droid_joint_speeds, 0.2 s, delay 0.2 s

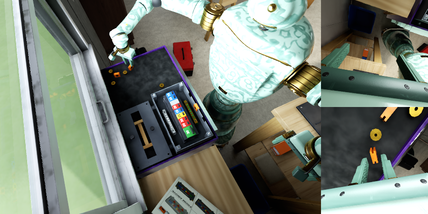R joints 107 75 -109 91 -117 99 -38, 448 -485 57, 0 0 -100, 40 -92 0, 30. L joints 148 70 -109 110 -123 150 -32, 347 367 303, -2 0 -100, -23 -97 0, 110. Torso joints 368. Base. Camera 676 194 907, -20 -35 -91, -77 63 -8

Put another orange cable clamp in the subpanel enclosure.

[0.17, -0.05, -0.39, -0.02, 0.18, -0.31, 0.13, 0.73, 0.02, 0.00, -0.01, 0.00, -0.01, 0.02, -0.02, 0.00, -0.004, 0.000, 0.000, 0.00]
